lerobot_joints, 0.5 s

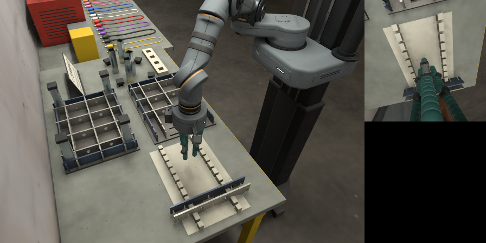R joints 34 -71 57 79 -14 51 84, 547 177 90, 0 0 -100, -87 -50 1, 24. Torso joints 878. Base. Camera 806 684 783, -30 -65 -70, -91 42 0
{"j1.pos": 34.2, "j2.pos": -70.9, "j3.pos": 57.5, "j4.pos": 79.0, "j5.pos": -13.6, "j6.pos": 51.2, "j7.pos": 83.6, "grip.pos": 19, "t1.pos": 878.2, "forward.pos": 0.0, "left.pos": 0.0, "turn_left.pos": 0.0}

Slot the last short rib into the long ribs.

{"j1.pos": 12.5, "j2.pos": -56.2, "j3.pos": 65.1, "j4.pos": 61.3, "j5.pos": -17.1, "j6.pos": 62.8, "j7.pos": 87.0, "grip.pos": 19, "t1.pos": 878.2, "forward.pos": 0.0, "left.pos": 0.0, "turn_left.pos": 0.0}
